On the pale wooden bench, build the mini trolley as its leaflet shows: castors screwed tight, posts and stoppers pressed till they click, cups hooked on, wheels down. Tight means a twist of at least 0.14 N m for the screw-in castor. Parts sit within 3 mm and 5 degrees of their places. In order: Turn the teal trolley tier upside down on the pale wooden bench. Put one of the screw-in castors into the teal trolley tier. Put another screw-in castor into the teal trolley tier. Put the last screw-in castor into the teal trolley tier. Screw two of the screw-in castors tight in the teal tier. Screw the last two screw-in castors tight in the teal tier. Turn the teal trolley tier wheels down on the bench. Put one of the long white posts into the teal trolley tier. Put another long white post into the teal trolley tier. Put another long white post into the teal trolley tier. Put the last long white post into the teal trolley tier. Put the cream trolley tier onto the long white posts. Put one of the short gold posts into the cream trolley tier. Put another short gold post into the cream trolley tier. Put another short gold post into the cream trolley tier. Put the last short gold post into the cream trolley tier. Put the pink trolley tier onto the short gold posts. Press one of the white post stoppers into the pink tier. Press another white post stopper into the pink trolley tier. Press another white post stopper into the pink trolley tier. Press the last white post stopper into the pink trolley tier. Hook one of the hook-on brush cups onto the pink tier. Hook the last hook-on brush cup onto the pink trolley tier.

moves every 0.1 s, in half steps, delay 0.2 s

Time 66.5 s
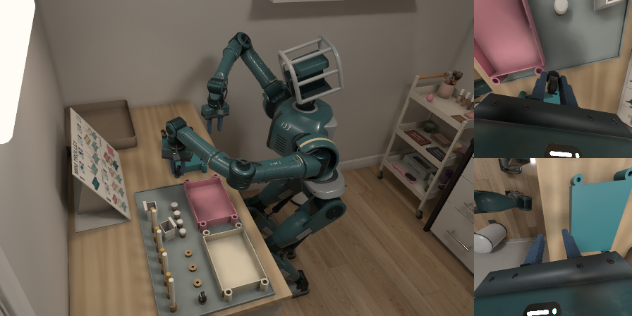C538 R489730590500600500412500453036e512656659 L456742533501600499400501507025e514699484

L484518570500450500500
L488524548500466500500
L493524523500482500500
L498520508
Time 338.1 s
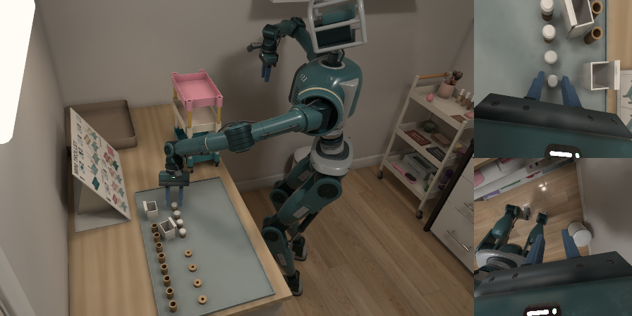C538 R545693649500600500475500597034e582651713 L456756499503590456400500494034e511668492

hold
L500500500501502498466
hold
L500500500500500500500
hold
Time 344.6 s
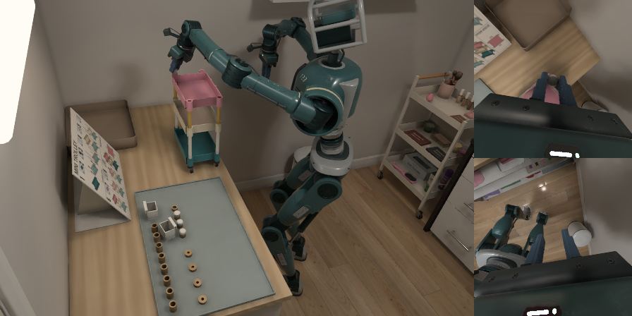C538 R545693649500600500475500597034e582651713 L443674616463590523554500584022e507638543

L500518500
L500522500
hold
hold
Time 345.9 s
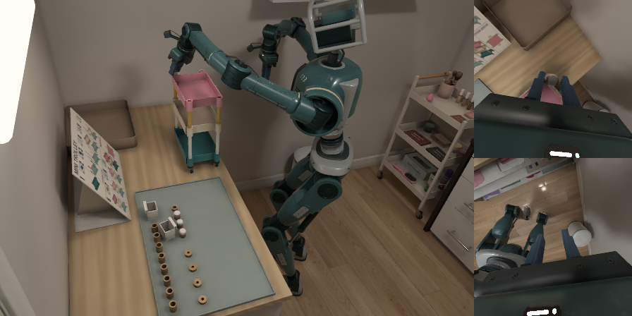C538 R545693649500600500475500597034e582651713 L444675616463590523554500584034e506639543

L498492499
L498480499
L500462500500498500500
L500452496500496500503
L494456481502490496500
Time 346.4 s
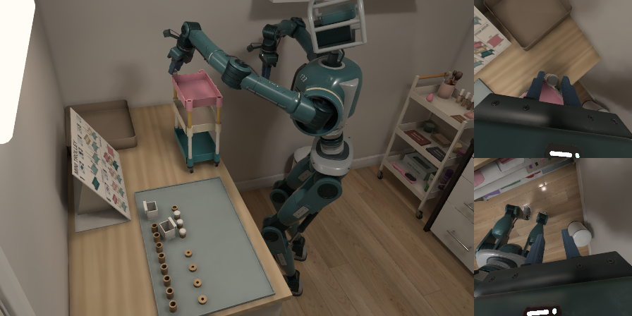C538 R545693649500600500475500597034e582651713 L443674616463590523554500584034e507638543

L485476462502480492500
L475508437503466486500
L470534416504454482500
L469556400506444478500
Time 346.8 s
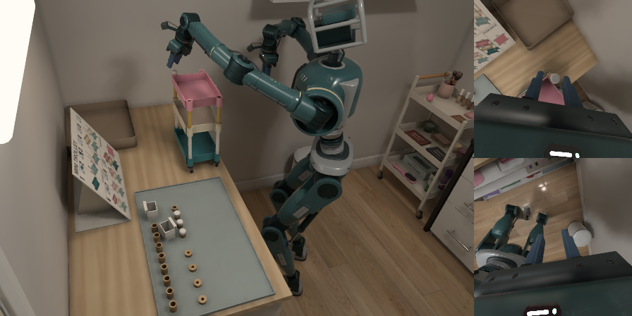C538 R545693649500600500475500597034e582651713 L442665612464591521547498588037e508635545

L472566393503442479500
L477572391502442481500
L485570393502442483500
L492572394499442484500
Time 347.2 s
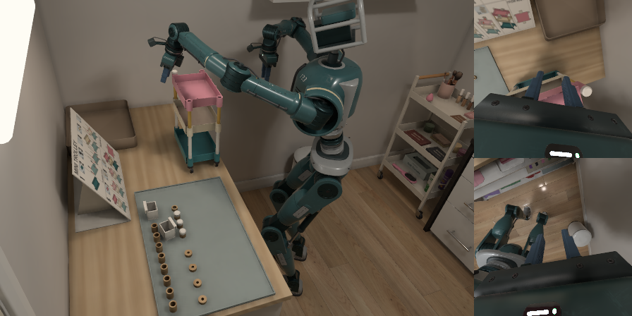C538 R545693649500600500475500597034e582651713 L436675593471595512511491599037e505639535

L497572392498442486500
L502574392496444489500
L506574392495444491500
L513576391494444490500
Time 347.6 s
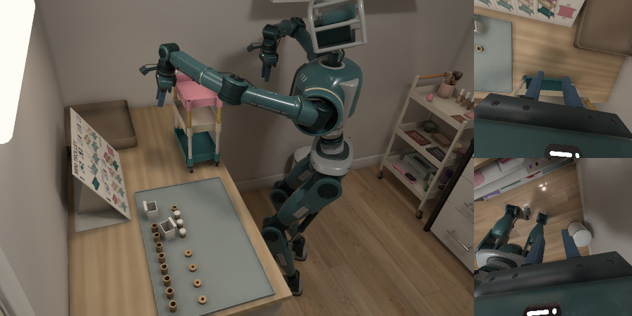C538 R545693649500600500475500597034e582651713 L434690571478598501469492595037e504644522

L519574393493446492500
L522574395492448494500
L527574395491448496500e513518446
L529572394488448497500
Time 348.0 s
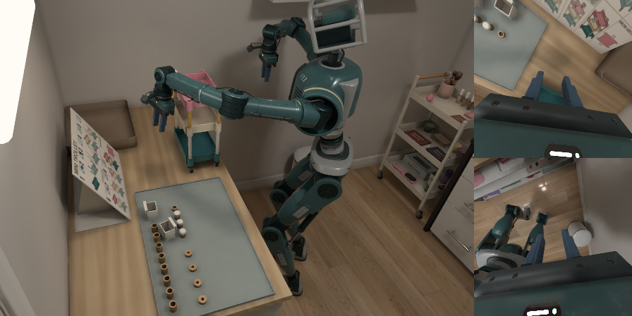C538 R545693649500600500475500597034e582651713 L437706548486598490434498575037e505650509

L533572396487448498500
L537572396486448502500
L543568394485448504500
L546564396483450503500
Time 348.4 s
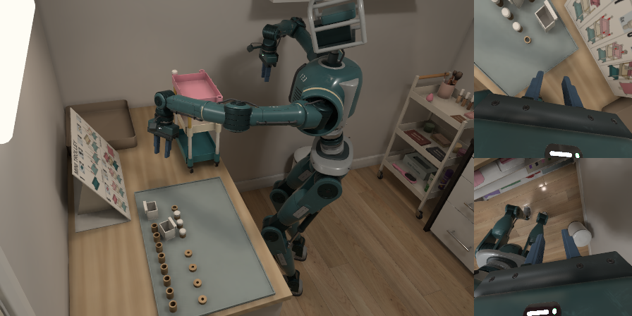C538 R545693649500600500475500597034e582651713 L443721526494597479411504546037e508654498

L548564397482450505500
L547562403482454505500
L546560411484458506500
L535554433487468505500
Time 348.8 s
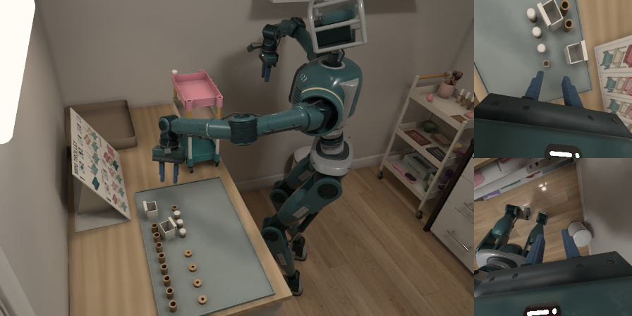C538 R545693649500600500475500597034e582651713 L452735505501594466401504510037e514659487

L525548454491478505500
L511536477495488502500e499510502
L504524491497496501500e494502508
L500512500e496502505
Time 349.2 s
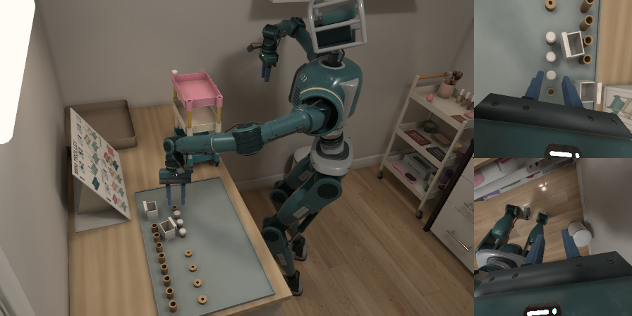C538 R545693649500600500475500597034e582651713 L460746490506591458401501486037e517663482

hold
hold
L500500500
hold
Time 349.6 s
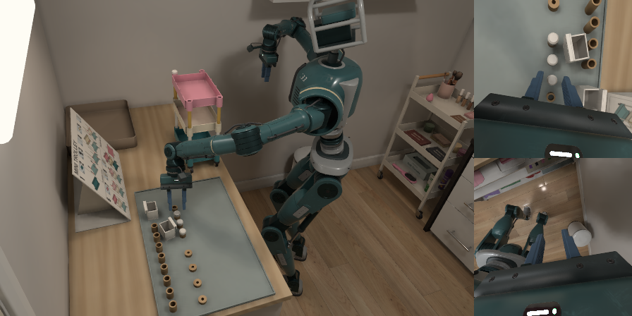C538 R545693649500600500475500597034e582651713 L461750489507590457401500484037e516664483

hold
L499510502500500500497
L496520503
L496528503
L499530502
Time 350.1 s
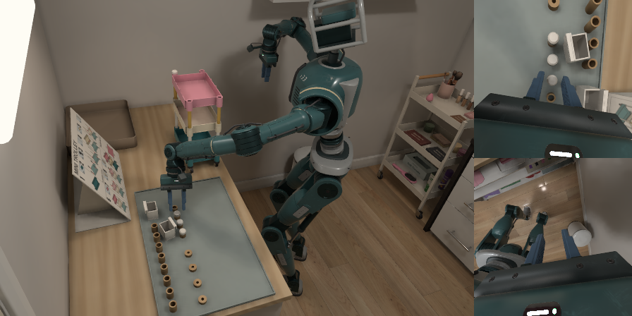C538 R545693649500600500475500597034e582651713 L461751489507590457401500484034e516665483

L500526500
L500518500
hold
hold
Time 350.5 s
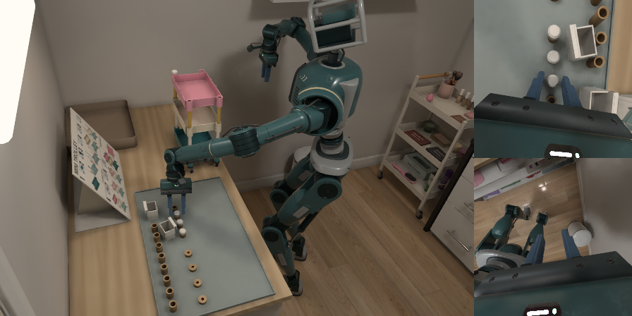C538 R545693649500600500475500597034e582651713 L460756489507590457401500484034e515667485

hold
L500500500500500500466
hold
hold
hold
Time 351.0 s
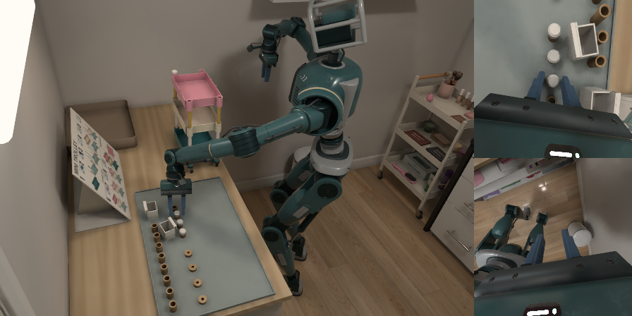C538 R545693649500600500475500597034e582651713 L460757489507590457401500484028e515668486

hold
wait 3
L500492500
L500480500
L500462500
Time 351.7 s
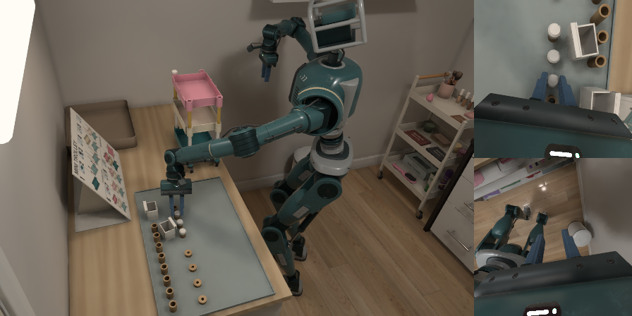C538 R545693649500600500475500597034e582651713 L460757489507590457401500484022e515668486

L498446504500502500500
L491432514503506499500
L484426528504512500500
L478422545505522498500
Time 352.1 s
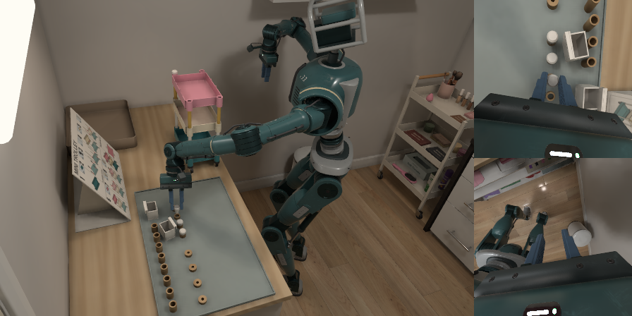C538 R545693649500600500475500597034e582651713 L460748490506590457401500485022e516665484

L471422559505528498500e492462516
L468422571507532499500
L465422576507534499500
L469420578507536499500
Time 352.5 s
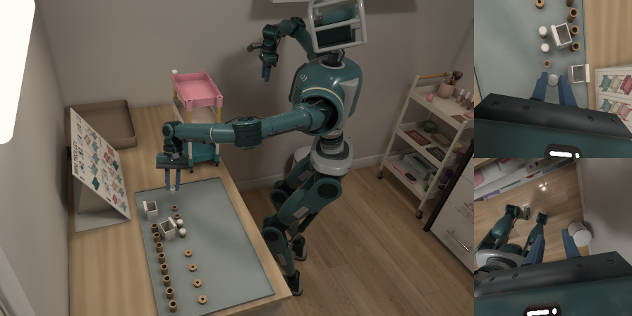C538 R545693649500600500475500597034e582651713 L455732500500592461400501502022e516658484

L470420581507536499500
L474422581507536499500
L477422580507538499500
L483424581507538499500
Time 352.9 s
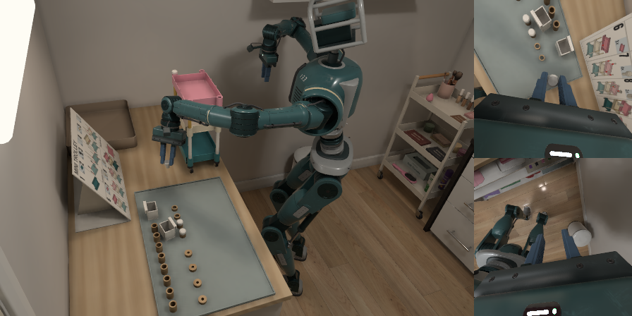C538 R545693649500600500475500597034e581651713 L448715516492594467404501527022e513651490

L485426582506538501500
L486426584505540503500
L489428586505540503500
L493430588504542502500e494466544
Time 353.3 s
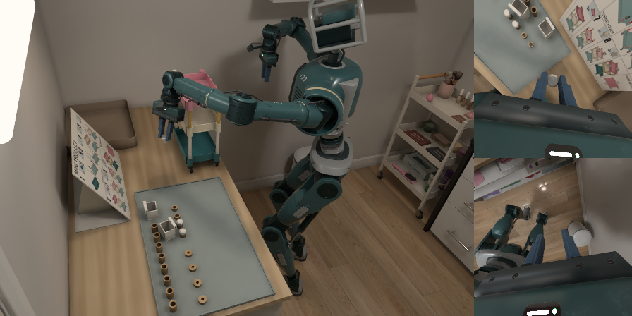C538 R545693649500600500475500597034e582651713 L444700533484595475415499552022e511645497

L496430589504542502500
L501432594504544502500
L506434597504546502500
L511440596503548504500
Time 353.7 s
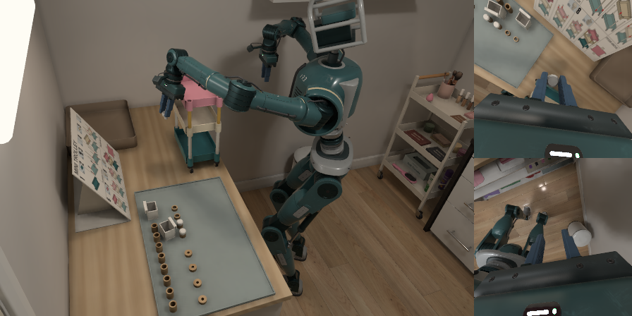C538 R545693649500600500475500597034e582651713 L443685551476596484434497575022e509639506

L514442598504550506500
L523448600502552505500
L528452603502554505500
L533460601501554507500
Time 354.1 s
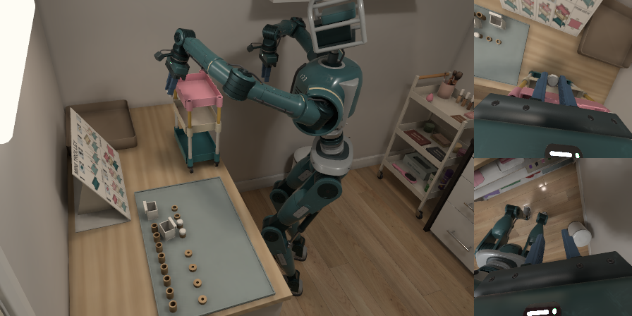C538 R545693649500600500475500597034e582651713 L445672572470595495465494593022e508634516

L538464601501556507500
L546472598500556509500
L551478596500556509500
L560484596499558511500
